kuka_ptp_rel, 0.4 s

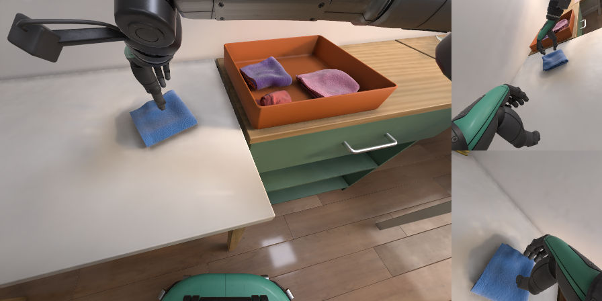R joints 127 13 -91 100 65 -66 63, 547 151 879, 13 7 -99, 83 53 15, 42, tips 15 18 124, 21 76 125, 4 75 125, -12 76 122, -27 78 109. L joints -20 67 80 108 110 -91 -30, 415 470 931, 12 -9 -99, -82 55 -15, 66, tips 15 -6 124, 21 -88 125, 4 -88 125, -12 -88 121, -27 -88 110. Torso joints 82. Base. Head 0 32. Camera 245 0 1087, 59 0 -80, 0 -100 0

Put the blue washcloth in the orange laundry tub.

R: PTP_REL {A1 -0.25, A2 3.54, A3 -0.21, A4 6.83, A5 -2.28, A6 -0.83, A7 3.02}
L: GRIP(65.8)
